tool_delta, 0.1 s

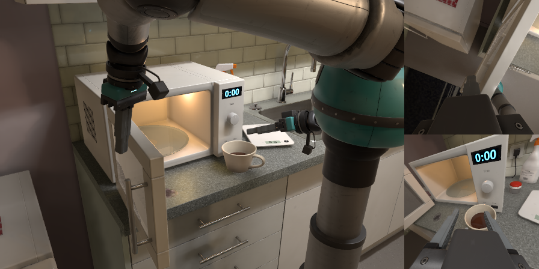R 169 414 978, -79 38 48, 59 31 74, 60. L -162 287 603, -17 98 10, 52 0 86, 0. Camera 573, 0 40 92, 100 0 0

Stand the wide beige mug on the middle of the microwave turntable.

R465515501493489479500 L495493508500500500500
